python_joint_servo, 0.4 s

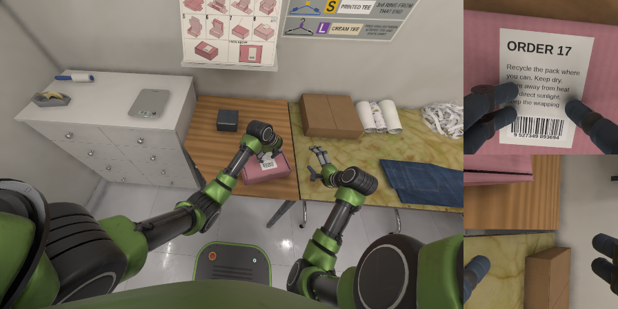R joints 28 -6 124 20 -97 -40, 535 -312 880, 88 30 -38, 36 12 93, 89, tips 0 -54 146, 12 53 147, -12 52 147. L joints -32 25 86 23 -78 142, 559 -124 825, 4 1 -100, 32 -95 1, 41, tips 0 30 145, 12 -28 146, -12 -28 146. Torso joints 539. Base. Camera 102 5 1532, 54 5 -84, 9 -100 0
right.servo_j([0.486, -0.102, 2.156, 0.351, -1.698, -0.706])
right.gripper.move(0.089)
right.move_thumb(0.000, -0.054, 0.146)
right.move_index(0.012, 0.053, 0.147)
right.move_middle(-0.012, 0.052, 0.147)
left.servo_j([-0.559, 0.438, 1.508, 0.407, -1.362, 2.477])
left.gripper.move(0.041)
left.move_thumb(0.000, 0.030, 0.145)
left.move_index(0.012, -0.028, 0.146)
left.move_middle(-0.012, -0.028, 0.146)
torso.move(0.539)
base.move(0.000, 0.000, 0.000)

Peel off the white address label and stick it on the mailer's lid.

right.servo_j([0.486, -0.103, 2.158, 0.351, -1.697, -0.705])
right.gripper.move(0.090)
right.move_middle(-0.012, 0.053, 0.147)
left.servo_j([-0.610, 0.387, 1.608, 0.378, -1.390, 2.543])
left.gripper.move(0.043)
left.move_thumb(0.000, 0.031, 0.146)
left.move_index(0.012, -0.030, 0.147)
left.move_middle(-0.012, -0.030, 0.147)
